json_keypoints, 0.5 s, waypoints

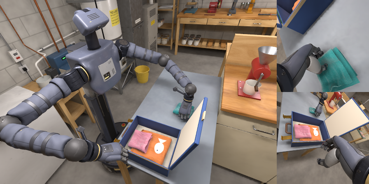R 450 -372 232, 0 0 -100, 54 84 0, 41, tips 15 19 124, 21 75 125, 4 75 125, -13 75 122, -27 77 109. L 581 200 21, 0 36 -93, 1 93 36, 26, tips 16 -29 123, 21 -69 125, 4 -72 124, -13 -69 122, -28 -71 109. Base. Camera 737 -539 854, -46 62 -64, 84 53 -9
{"right": {"points": [450.3, -372.8, 352.4, 434.0, -398.0, 232.3, 466.7, -346.8, 232.5], "thumb": [14.5, 19.1, 124.2], "index": [21.4, 74.6, 125.4], "middle": [3.6, 75.2, 125.4], "ring": [-12.7, 75.4, 121.9], "little": [-27.5, 77.5, 109.2]}, "left": {"points": [580.0, 156.9, 133.2, 580.8, 221.2, 29.2, 580.3, 177.9, 12.8], "thumb": [15.5, -29.2, 123.2], "index": [20.7, -68.7, 124.7], "middle": [3.9, -72.4, 124.3], "ring": [-12.7, -69.1, 121.5], "little": [-27.6, -71.2, 109.0]}, "base": [0.0, 0.0, 0.000]}

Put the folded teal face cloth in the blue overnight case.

{"right": {"points": [450.7, -372.6, 351.5, 433.9, -398.0, 231.5, 467.0, -346.7, 231.5], "thumb": [14.7, 19.2, 124.2], "index": [21.4, 74.2, 125.4], "middle": [3.7, 74.8, 125.3], "little": [-27.5, 77.0, 109.2]}, "left": {"points": [580.1, 154.5, 128.3, 580.3, 220.4, 26.4, 579.9, 187.6, 11.6], "thumb": [15.4, -35.2, 121.8], "index": [20.6, -63.6, 123.7], "middle": [3.9, -67.8, 124.2], "ring": [-12.7, -64.8, 121.6], "little": [-27.7, -66.7, 109.0]}, "base": [0.0, 0.0, 0.001]}
